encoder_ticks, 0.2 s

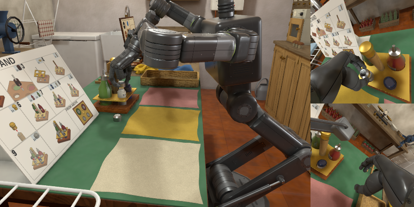R joints 130 32 -96 126 82 -91 102, 420 -80 192, 0 0 -100, 99 -17 0, 46, tips 15 16 124, 24 77 126, 6 77 125, -10 40 66, -22 39 59. L joints 103 37 -86 122 61 -101 111, 475 118 109, 1 -11 -99, -88 -47 4, 23, tips 16 -26 124, 24 -65 126, 6 -63 125, -10 -43 56, -22 -42 51. Torso joints 193. Base. Camera 364 1066 385, -2 -93 -36, -100 3 0
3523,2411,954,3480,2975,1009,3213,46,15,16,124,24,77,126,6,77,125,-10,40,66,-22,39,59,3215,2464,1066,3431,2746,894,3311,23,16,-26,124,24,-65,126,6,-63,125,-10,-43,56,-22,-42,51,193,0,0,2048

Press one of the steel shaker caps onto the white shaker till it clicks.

3523,2411,954,3480,2975,1009,3213,46,15,16,124,24,76,126,6,77,125,-10,41,65,-21,40,59,3209,2467,1067,3426,2752,900,3307,8,18,-54,114,21,-48,120,5,-53,121,-11,-43,56,-22,-42,51,193,0,0,2048
